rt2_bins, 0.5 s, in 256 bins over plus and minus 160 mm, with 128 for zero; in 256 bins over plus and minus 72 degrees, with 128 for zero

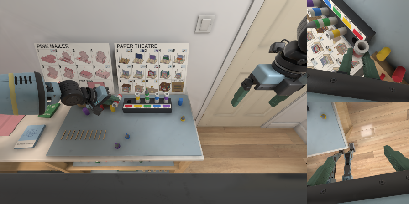R 390 -313 1096, 1 0 -100, 0 -100 0, 110. L 548 193 915, 45 -50 -74, -18 76 -62, 23. Base. Head 0 50. Camera 140 0 1395, 64 0 -77, 0 -100 0

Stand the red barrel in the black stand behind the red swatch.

0 128 128 128 128 128 128 0 163 93 133 102 161 146 255 128 128 128 128 128
